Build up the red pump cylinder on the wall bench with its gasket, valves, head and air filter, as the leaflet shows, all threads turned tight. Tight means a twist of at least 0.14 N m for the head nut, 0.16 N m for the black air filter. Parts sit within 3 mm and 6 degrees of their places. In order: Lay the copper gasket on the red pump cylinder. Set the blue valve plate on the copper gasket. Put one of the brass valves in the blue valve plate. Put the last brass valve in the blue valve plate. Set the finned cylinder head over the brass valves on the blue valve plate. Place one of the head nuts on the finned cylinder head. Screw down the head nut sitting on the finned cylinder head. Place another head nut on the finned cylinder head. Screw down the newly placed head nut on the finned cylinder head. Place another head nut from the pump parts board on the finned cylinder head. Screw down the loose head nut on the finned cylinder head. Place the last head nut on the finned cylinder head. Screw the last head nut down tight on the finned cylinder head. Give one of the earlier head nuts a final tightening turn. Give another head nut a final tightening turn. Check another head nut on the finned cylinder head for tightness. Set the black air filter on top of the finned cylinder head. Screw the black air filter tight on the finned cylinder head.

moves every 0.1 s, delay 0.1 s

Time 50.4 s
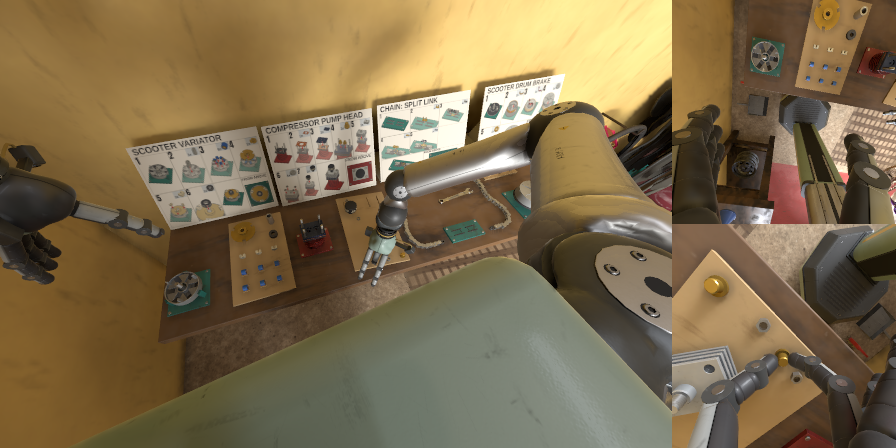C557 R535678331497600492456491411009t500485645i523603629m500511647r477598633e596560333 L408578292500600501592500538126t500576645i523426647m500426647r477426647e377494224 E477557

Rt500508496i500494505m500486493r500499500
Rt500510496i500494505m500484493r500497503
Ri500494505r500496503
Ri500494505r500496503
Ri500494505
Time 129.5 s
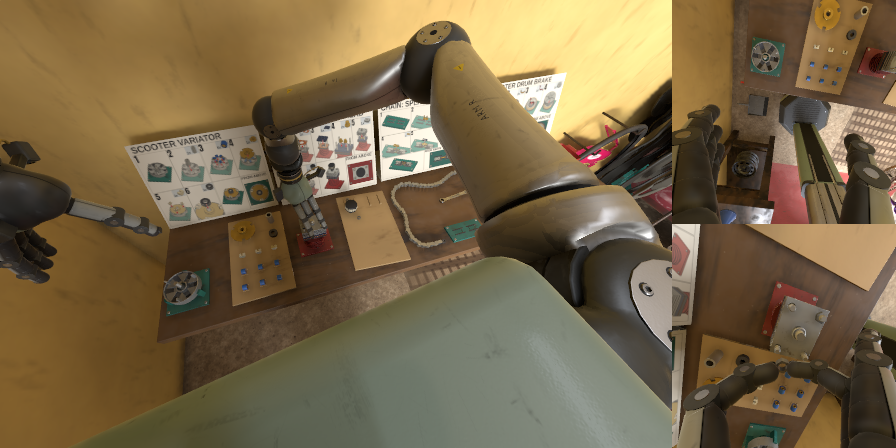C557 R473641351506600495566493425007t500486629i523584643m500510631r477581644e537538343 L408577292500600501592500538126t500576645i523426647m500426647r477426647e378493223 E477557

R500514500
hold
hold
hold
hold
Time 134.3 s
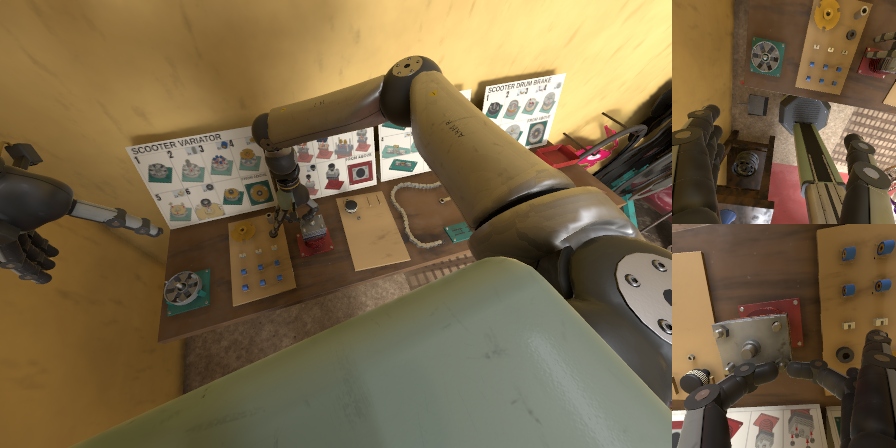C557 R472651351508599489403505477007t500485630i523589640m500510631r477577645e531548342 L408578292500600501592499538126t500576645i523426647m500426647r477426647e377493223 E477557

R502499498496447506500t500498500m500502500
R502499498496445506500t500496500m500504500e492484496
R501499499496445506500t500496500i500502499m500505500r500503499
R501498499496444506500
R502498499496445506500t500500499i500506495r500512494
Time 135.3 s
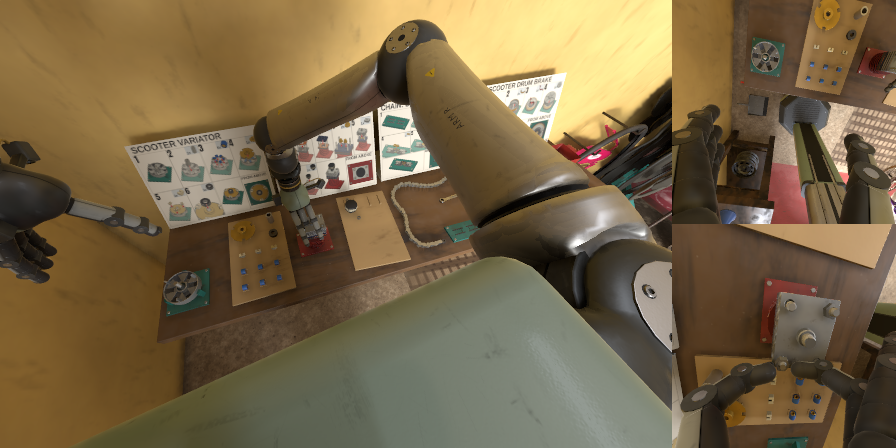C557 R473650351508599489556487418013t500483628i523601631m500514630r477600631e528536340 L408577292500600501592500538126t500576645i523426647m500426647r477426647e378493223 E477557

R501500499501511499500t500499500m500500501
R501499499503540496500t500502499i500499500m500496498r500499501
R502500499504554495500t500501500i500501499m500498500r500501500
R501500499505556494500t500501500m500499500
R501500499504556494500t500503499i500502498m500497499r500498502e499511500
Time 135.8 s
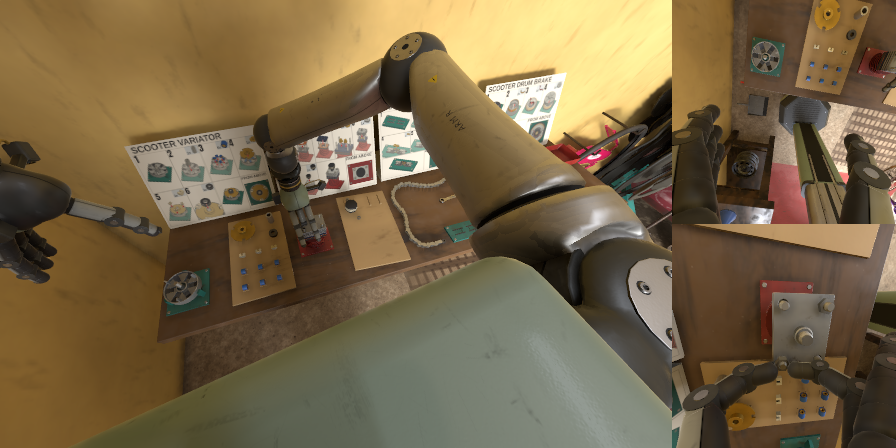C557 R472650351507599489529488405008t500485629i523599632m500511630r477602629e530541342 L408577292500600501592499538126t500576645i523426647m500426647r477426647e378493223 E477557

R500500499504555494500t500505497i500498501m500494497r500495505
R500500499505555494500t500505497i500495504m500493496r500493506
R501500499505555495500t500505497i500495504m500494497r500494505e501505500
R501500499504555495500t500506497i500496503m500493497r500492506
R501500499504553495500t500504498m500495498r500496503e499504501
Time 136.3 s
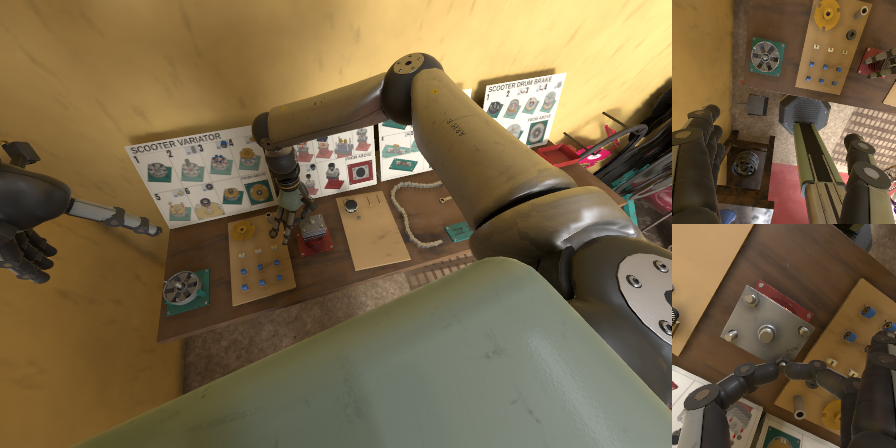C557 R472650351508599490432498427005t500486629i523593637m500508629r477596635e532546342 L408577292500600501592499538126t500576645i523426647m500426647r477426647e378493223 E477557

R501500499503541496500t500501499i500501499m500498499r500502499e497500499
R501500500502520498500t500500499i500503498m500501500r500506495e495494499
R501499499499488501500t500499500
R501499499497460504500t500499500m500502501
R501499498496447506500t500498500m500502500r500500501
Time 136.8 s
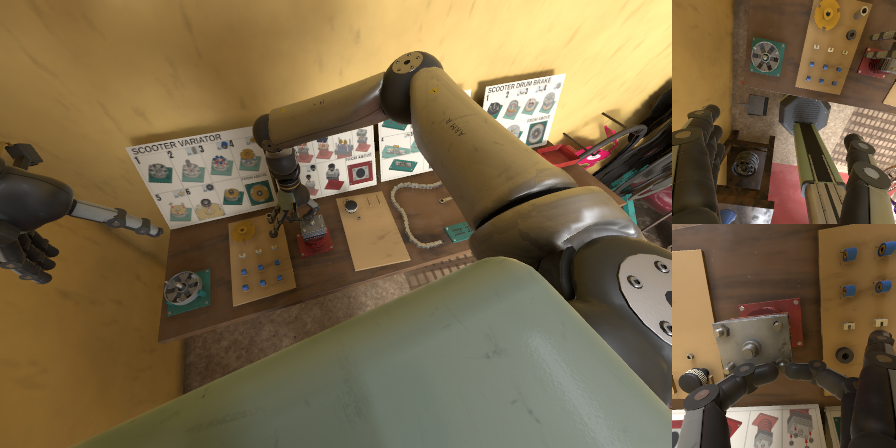C557 R472651351508599489405504468005t500486629i523592638m500508628r477595635e531546342 L408578292500600501592499538126t500576645i523426647m500426647r477426647e377493223 E477557

R501499499496444506500t500496500i500501499m500505501r500498502
R502499499495444506500m500504500
R502499499496445506500t500498500i500502498m500504501r500502499
R502499499496446506500t500500499i500506496m500503501r500505496
R502499499496445505500t500504500i500512490m500500502r500507494e496496498
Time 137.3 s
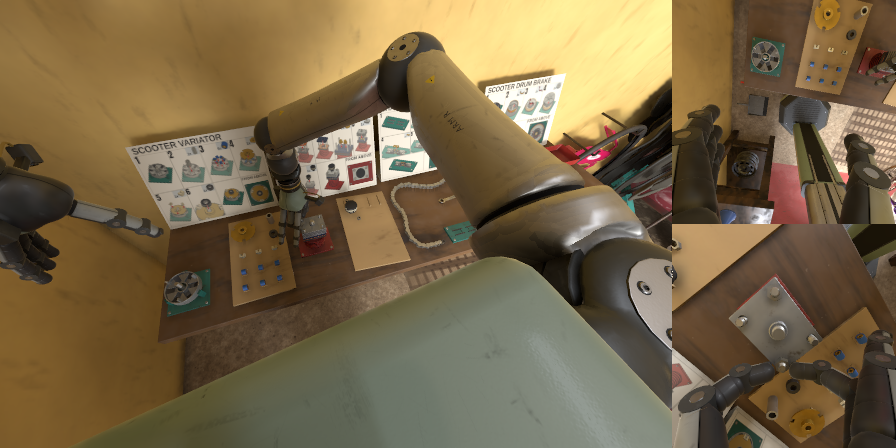C557 R472651351507599489479491403013t500482629i523591639m500513629r477595635e529539341 L408578292500600501592499538126t500576645i523426647m500426647r477426647e377493223 E477557

R502499500496445506500t500502500m500501501
R502499500496449505500t500503499i500507494m500497499r500503497e500501500
R502499500497467503500t500501500i500505495m500499500r500502498
R502500499499488501500t500501500
Rt500502500i500503497m500498499r500502498
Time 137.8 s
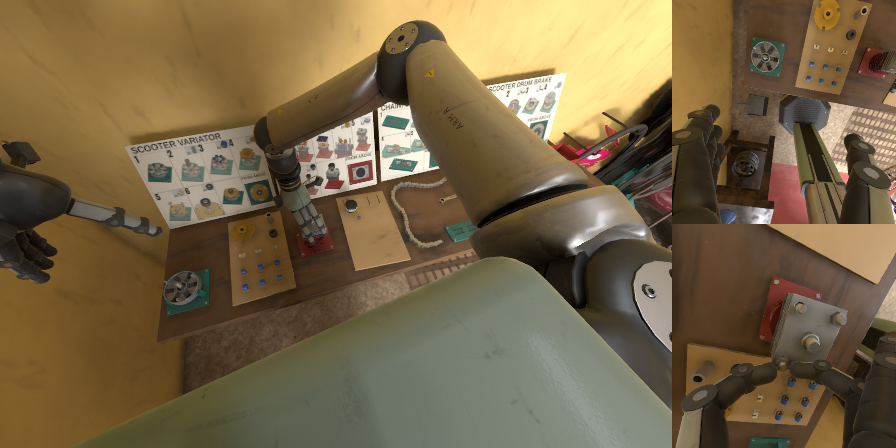C557 R473650351508599489563486423011t500484628i523599633m500513630r477600632e528537341 L408577292500600501592499538126t500576645i523426647m500426647r477426647e378493223 E477557

Rt500504498i500501500m500494497r500499501
Rt500502501i500504496m500498501r500503497
R501500499501508500500t500501500m500499500
R501500498502522498500t500504497i500499500m500495497r500501499
R502500498503536496500t500506496i500494505m500492495r500497502
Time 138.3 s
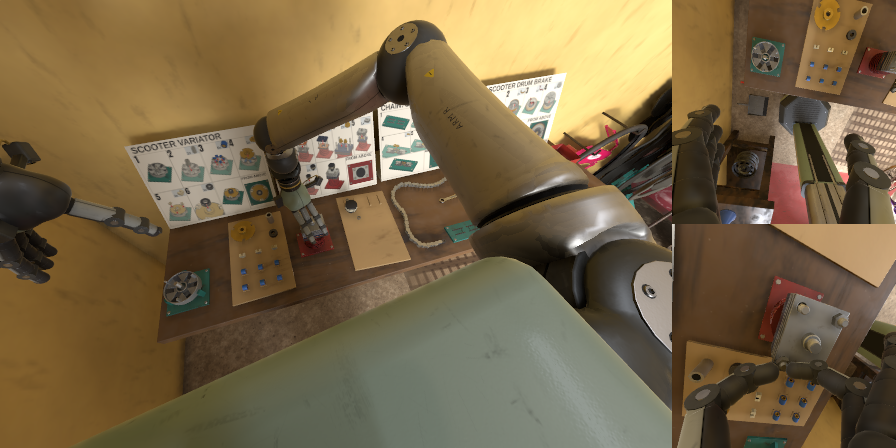C557 R472650351508599490561487422006t500486629i523600631m500510630r477599632e528537341 L408577292500600501592499538126t500576645i523426647m500426647r477426647e378493223 E477557

R502500499503547495500i500494505m500493496r500494504
R501500499504554495500t500507496i500494505m500492496r500494504
R500499499504556495500t500507497i500493505m500492497r500497502
R500499499504555494500i500493504m500493497r500499500e501514502
R500500499504554494500t500506497i500493504m500494497e498508500
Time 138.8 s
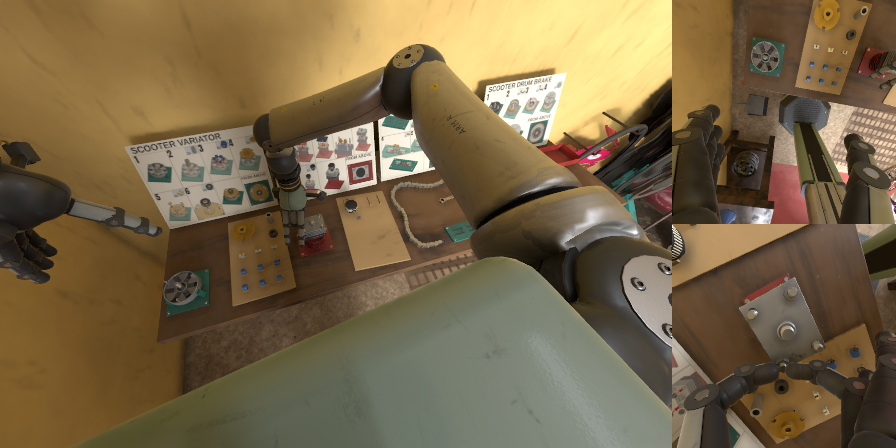C557 R472650351507599489478491403005t500486629i523593637m500509629r477588641e531545342 L408577292500600501592499538126t500576645i523426647m500426647r477426647e377493223 E477557

R500500499505556494500i500493504m500495498e498505500
R500500499505556494500t500504498i500493504m500497499e497501500
R500500500504548495500t500502499i500498501m500498500r500503498e496500500
R500500499503534497500t500501500i500503498m500500501r500501499
R501499499501509500500t500500499m500501500
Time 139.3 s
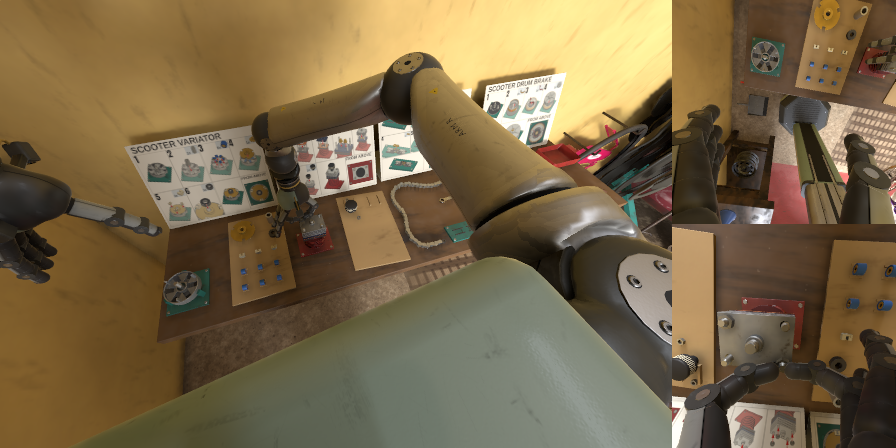C557 R472651351508599489404505471004t500486630i523583642m500508629r477584643e531547342 L408577292500600501592500538126t500576645i523426647m500426647r477426647e377493223 E477557

R501499499498476503500t500499499m500502500r500502499
R501499499496453505500i500502499e494488498
R501499498496445505500t500498500m500503501
R501499498496444506500t500496500i500502499m500506501r500504497
R502499499495445506500t500497500i500505497r500507496e492485496
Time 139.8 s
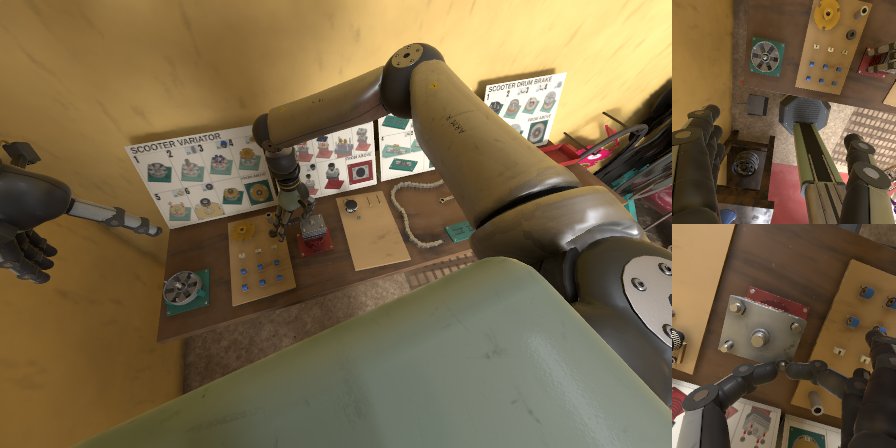C557 R472650351508599490438497421009t500484629i523588640m500510629r477585643e530541342 L408577292500600501592499538126t500576645i523426647m500426647r477426647e378493223 E477557

R503499500496444506500i500506496r500507495
R502499500496445506500i500509494m500502501r500509494e494490497
R502499499496445506500t500505500i500511492m500498501r500516488e497499499
R502500499496445506500t500506500m500496501e499502500
R502500500496452505500t500502499m500499499
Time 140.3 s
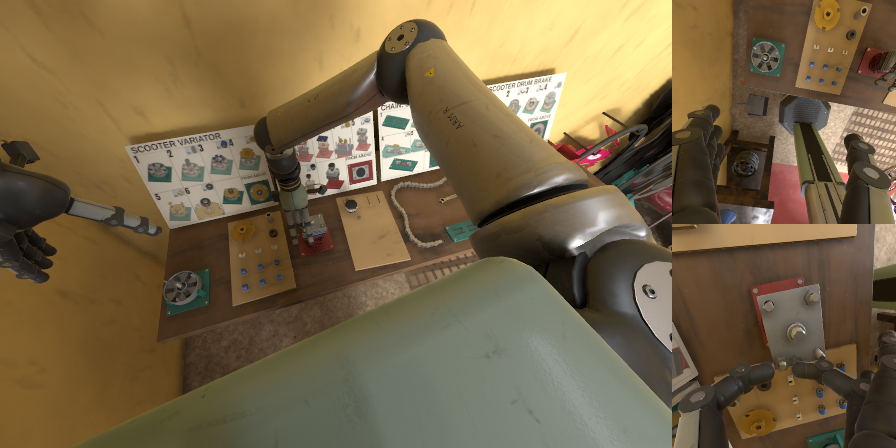C557 R472650351508599489538487408013t500483629i523600632m500514630r477595635e528537341 L408577292500600501592499538126t500576645i523426647m500426647r477426647e378493223 E477557

R502499500497466503500t500507496i500499500m500490494r500503497e499502500
R502499499500491501500t500512493i500496504m500482489r500498502
R501500499502524498500t500515491i500494505m500479486r500494505
R501500498504547495500t500513492i500494505m500482489r500494505
R501501498504555494500t500512493i500494505m500483490r500493505
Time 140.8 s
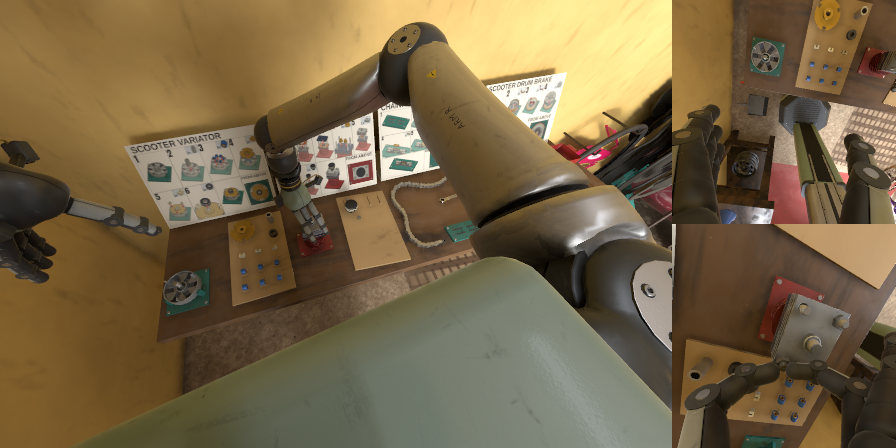C557 R472650351507599489558487419005t500487628i523599633m500509628r477597634e529538341 L408577292500600501592499538126t500576645i523426647m500426647r477426647e378493223 E477557

R501501498504555494500t500501500i500506495m500501502r500505496e503514503
R501501498504555494500m500502502r500510492
R500501498504557494500i500505495
R500501499504556494500t500502500i500503497m500502502e498509500
R501501499504555494500e497503500
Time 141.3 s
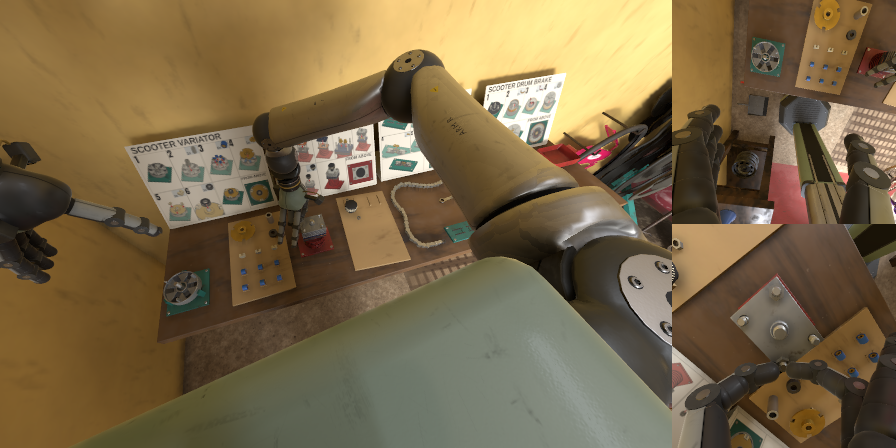C557 R472650351508599489459493409006t500486629i523601631m500510630r477600631e532546342 L408577292500600501592499538126t500576645i523426647m500426647r477426647e377493223 E477557

R501501499505556494500t500503500e498504500
R500501499504549495500t500499499m500507502e498504501
R500501499503534497500t500496499m500510503e497498500
R500500498501509499500m500511503
R501500498498476503500m500508502
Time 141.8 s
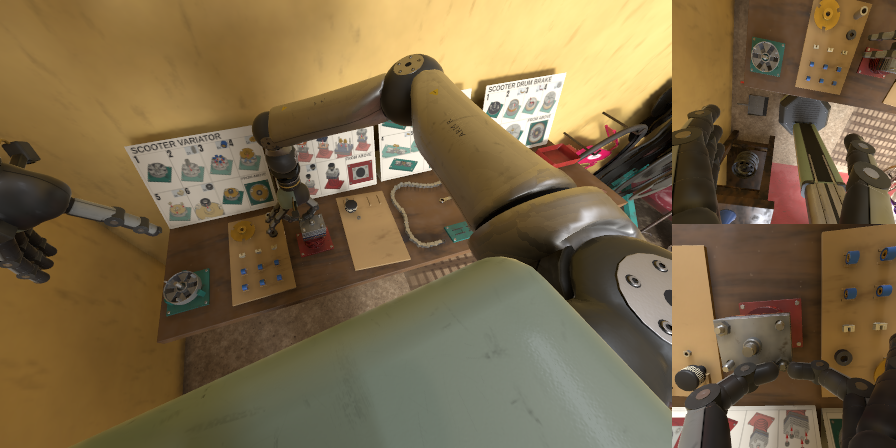C557 R472651351508599489403505475009t500485629i523602629m500512630r477601630e531547342 L408577292500600501592499538126t500576645i523426647m500426647r477426647e377493223 E477557

R501499499496453505500m500500499
R502498499496445506500m500497499
R502498499496446506500
R502499499496446506500
R502499499496445506500e492486496
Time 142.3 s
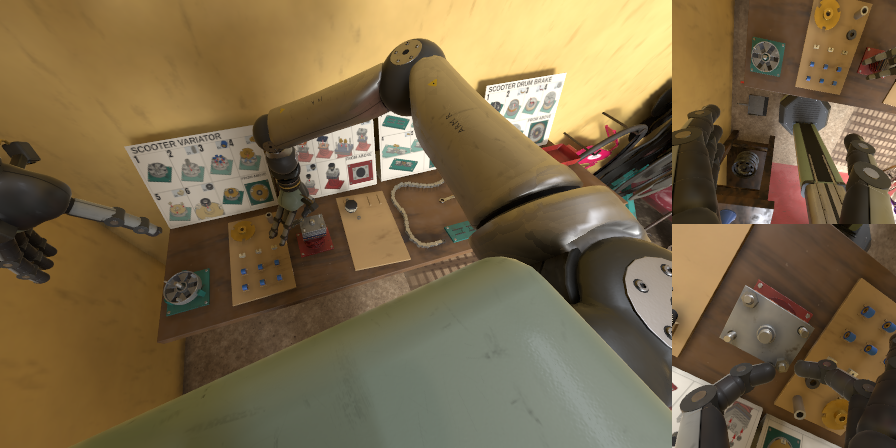C557 R472650351508599489457494410017t500482629i523602629m500517631r477601630e529540341 L408577292500600501592499538126t500576645i523426647m500426647r477426647e378493223 E477557

R502499500496445506500
R502499499496445505500t500503500m500497500e495496498
R502500499496445506500t500504500m500495500e499503500
R502500500496452505500t500504500m500495500e499502500
R502500500497465504500t500500499m500498499e499503500
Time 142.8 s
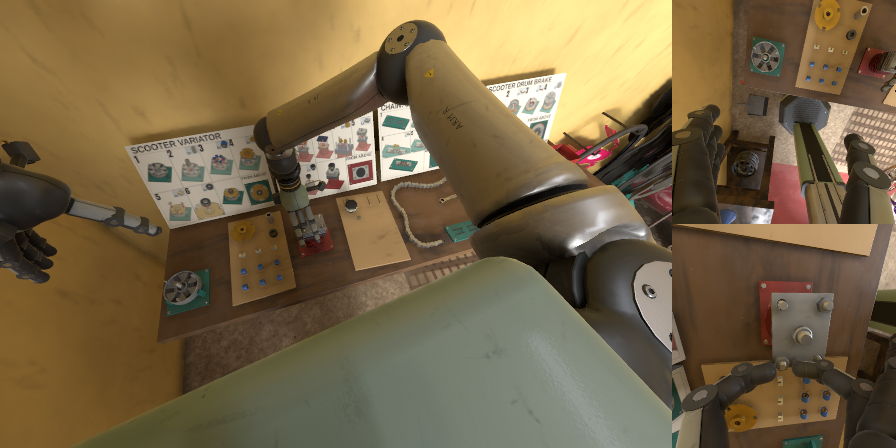C557 R472650351508599489546487412013t500484629i523602629m500514631r477601630e528537341 L408577292500600501592499538126t500576645i523426647m500426647r477426647e378493223 E477557

R502500499499491501500t500505497i500497503m500491495r500499501
R502500499502524498500t500510494i500494505m500483489r500496503
R501499499504547495500t500512493m500482488r500493506
R501499499504555494500i500494505r500493505
R500500499504556494500t500511493i500494505m500483489r500494505e503514503
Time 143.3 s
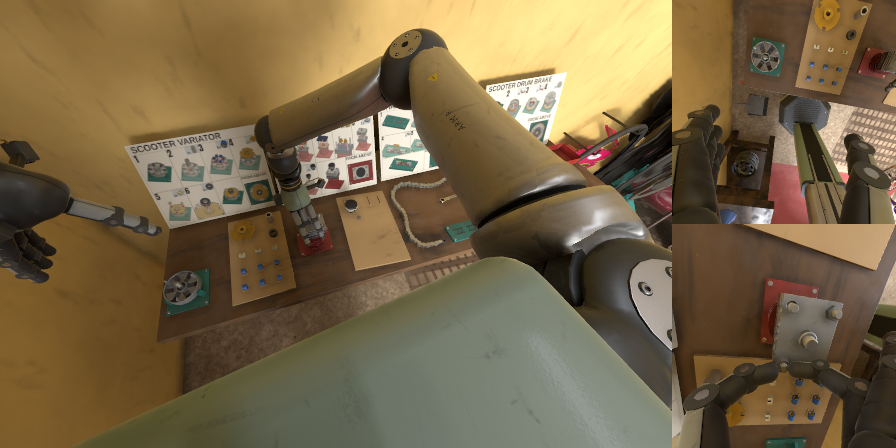C557 R472650351508599489530487406008t500486629i523597634m500511630r477597634e530542342 L408577292500600501592499538126t500576645i523426647m500426647r477426647e378493223 E477557

R500500499505555494500t500510494i500493505m500485491r500493505
R500500499505555494500t500509495i500493505m500486492r500493504
R501500499504556495500t500508495m500488493r500495503e501506500
R501500500504556495500t500507496i500495503m500490494r500496502 Le500500503
R501500500504555494500i500497502m500491495r500494503e497503499
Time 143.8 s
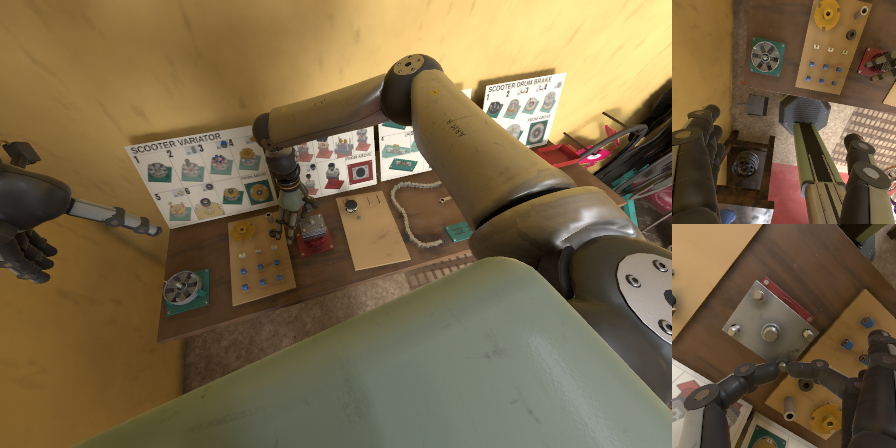C557 R472652351507599489433497426007t500486629i523589640m500511630r477587641e532549342 L408578292500600501592500538126t500576645i523426647m500426647r477426647e377494223 E477557

R501500500504547495500t500503498i500499500m500495497r500497502e497501500
R501499500503533497500t500501500i500502499m500499500r500502499
R501499500502519498500t500499500m500500501
R501499500501508499500t500499500i500502499m500501501
R501499499500502500500t500498500m500502500
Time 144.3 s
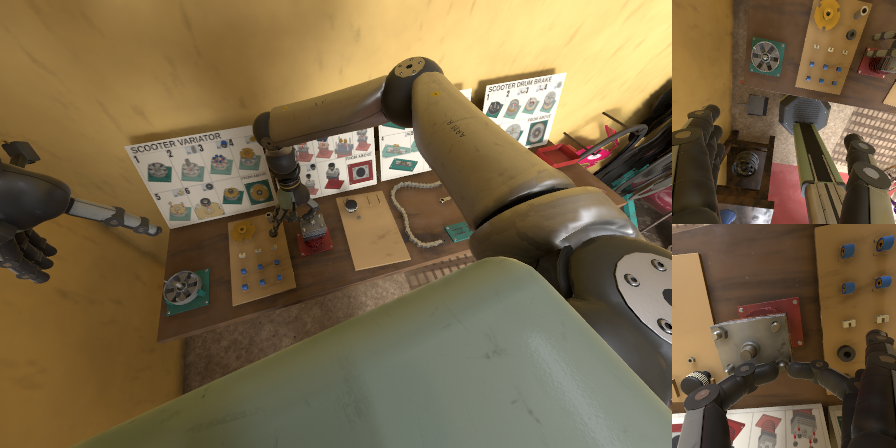C557 R472651351508599489402506480007t500486629i523589640m500511630r477586641e532548343 L408577292500600501592499538126t500576645i523426647m500426647r477426647e377493223 E477557

Rt500498500
Rt500497500i500504497m500504500r500505497
R501499499500498500500i500506495m500504500r500510493
R501499499499481502500i500510492r500511492e496492500
R501499498497460505500i500509493r500510492
